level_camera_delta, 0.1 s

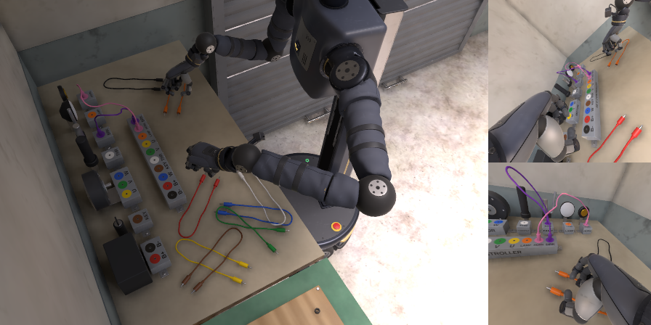R -243 1159 1100, -3 90 -44, -100 0 7, 11, tips 17 28 106, 18 65 108, 7 44 74, -10 40 66, -21 39 60. L -127 1022 694, -32 95 4, 77 28 -57, 12, tips 17 -28 107, 17 -66 108, 6 -44 74, -10 -40 66, -21 -39 60. Base. Camera 1214, 0 82 57, 100 0 0

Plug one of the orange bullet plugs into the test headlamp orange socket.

R500504499500500500499t500500500i499500499m500500500r500500500l500500500 L501500497500500500499t500500500i500500500m500500500r500500500l500500500 B500500500
